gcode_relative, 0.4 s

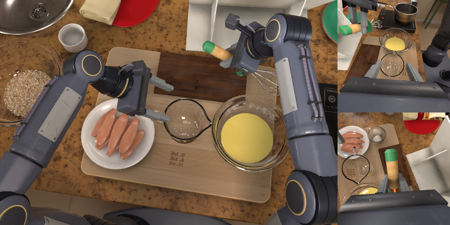R 553 -70 1147, 18 42 -89, 97 -20 10, 26. L 405 69 1156, 2 -74 -67, -100 -3 0, 70. Base. Camera 119 3 1914, 33 7 -94, 14 -99 -2

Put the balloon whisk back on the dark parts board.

T1 G91 G1 X22.4 Y-1.5 Z-64.7 A-14.6 B5.2 C3.1 S0.1
